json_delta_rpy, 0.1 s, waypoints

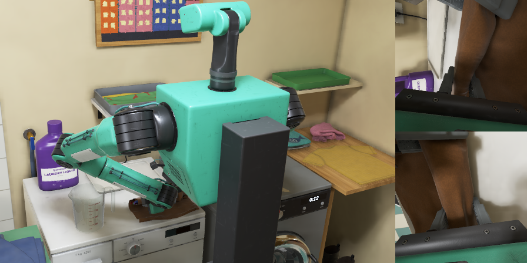R 487 -69 16, 0 13 -99, 100 0 0, 45. L 493 40 30, 85 2 -52, -52 1 -85, 26. Base. Camera -1005 691 991, 80 -47 -38, -49 -87 5

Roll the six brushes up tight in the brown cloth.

{"right": {"position": {"x": 0.3, "y": -0.1, "z": 0.1}, "rotation": {"roll": -0.2, "pitch": -0.3, "yaw": -0.1}, "grip": 0.38}, "left": {"position": {"x": 0.0, "y": 0.5, "z": 0.9}, "rotation": {"roll": -0.1, "pitch": 0.4, "yaw": 0.0}, "grip": 0.23}, "base": {"forward": -0.1, "left": -0.1, "turn_left": 0.0}}
